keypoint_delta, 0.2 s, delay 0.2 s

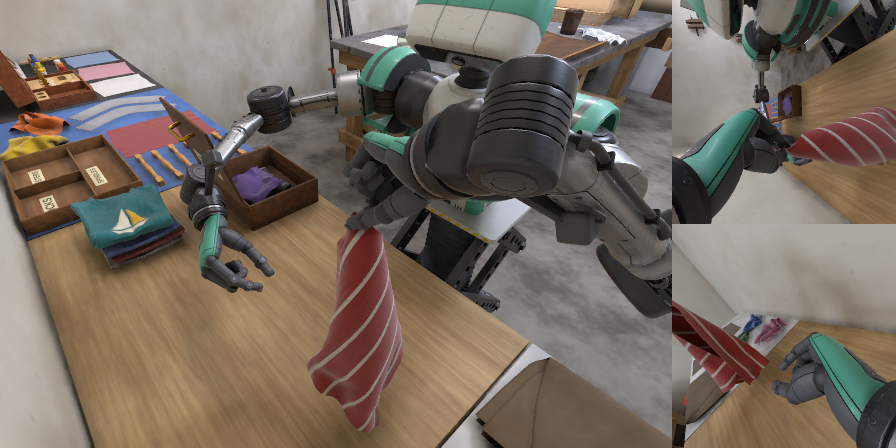R -122 456 423, 84 44 -31, -36 2 -93, 9, tips 15 30 125, 15 64 125, 6 44 74, -10 40 66, -21 39 60. L 27 264 326, -56 82 9, -15 0 -99, 0, tips 8 -46 121, 17 -49 124, 6 -45 63, -10 -43 56, -22 -42 51. Base. Camera 641, 0 63 78, 100 0 0

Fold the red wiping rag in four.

R497498489504499512503499503t500500500i500500500m500500499r500500500l500500500 L501498493501501518507501517t509486494i503515492m500501501r500500500l501501501 B500500500
